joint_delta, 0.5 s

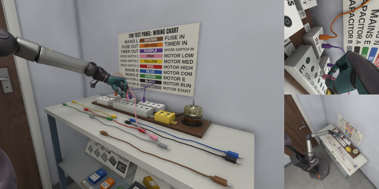R joints -48 45 -53 82 -24 34 18, 673 2 92, 2 -73 -68, 100 0 3, 1, tips 15 35 124, 16 57 125, 7 44 63, -10 42 56, -22 41 51. Torso joints 536. Base. Camera 107 -543 302, 77 59 -25, 60 -80 0

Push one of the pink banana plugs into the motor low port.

R499509498508500489509499t501513496i502487495m500500500r500500500l501500500 B500500500
